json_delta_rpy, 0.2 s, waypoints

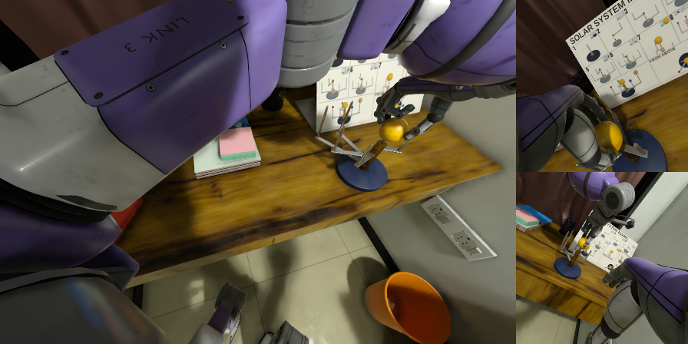R 400 -337 200, 21 15 -97, 79 56 26, 96, tips 15 -12 123, 21 106 124, 4 106 125, -13 107 122. L 585 -68 168, 0 0 -100, -55 -84 0, 43, tips 15 -17 124, 24 -75 125, 6 -75 125, -10 -40 66. Base. Head 30 55. Camera 182 36 418, 50 29 -82, 50 -87 0

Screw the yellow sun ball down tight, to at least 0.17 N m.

{"right": {"position": {"x": -0.1, "y": 0.0, "z": 0.0}}, "left": {"position": {"x": -0.6, "y": -0.3, "z": 0.3}, "rotation": {"roll": -0.1, "pitch": 0.0, "yaw": -0.2}, "grip": 0.28, "thumb": {"thumb_x": 1.0, "thumb_y": -16.0, "thumb_z": -2.0}, "index": {"index_x": -1.0, "index_y": 8.0, "index_z": -1.0}, "middle": {"middle_x": 0.0, "middle_y": 8.0, "middle_z": -2.0}, "ring": {"ring_x": 0.0, "ring_y": 0.0, "ring_z": -2.6}}, "base": {"forward": 0.0, "left": -0.1, "turn_left": 0.0}}
